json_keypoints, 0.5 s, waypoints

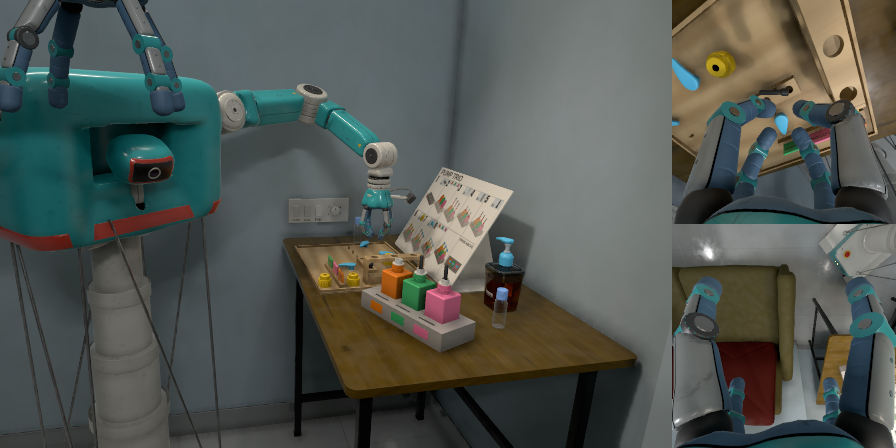R 512 -319 1216, 0 0 -100, 0 100 0, 126, tips 0 -73 123, 72 0 123, 0 72 123, -72 0 123. L 331 554 869, 0 0 -100, 89 -45 0, 26, tips 0 20 123, 19 0 123, 0 -20 123, -20 0 123. Base. Camera 895 -562 1222, -51 82 -26, 84 53 3
{"right": {"points": [512.3, -319.3, 1335.8, 512.2, -392.3, 1215.8, 512.3, -246.2, 1215.9], "thumb": [0.0, -72.6, 123.2], "index": [72.4, 0.0, 123.3], "middle": [0.0, 72.4, 123.3], "ring": [-72.4, 0.0, 123.3]}, "left": {"points": [331.1, 553.9, 989.0, 351.9, 543.5, 869.0, 310.6, 564.1, 868.9], "thumb": [0.0, 20.1, 122.9], "index": [19.4, 0.0, 123.1], "middle": [0.0, -19.5, 122.9], "ring": [-19.8, 0.0, 123.0]}, "base": [0.0, 0.0, 0.000]}

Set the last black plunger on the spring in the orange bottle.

{"right": {"points": [512.7, -319.2, 1335.6, 512.6, -392.2, 1215.6, 512.7, -246.1, 1215.6]}, "left": {"points": [316.2, 567.1, 952.9, 337.6, 558.5, 832.9, 294.6, 576.1, 832.9], "thumb": [0.0, 20.2, 122.9], "index": [19.6, 0.0, 123.1], "middle": [0.0, -19.4, 123.0], "ring": [-20.2, 0.0, 123.0]}, "base": [-0.2, 0.0, 0.000]}
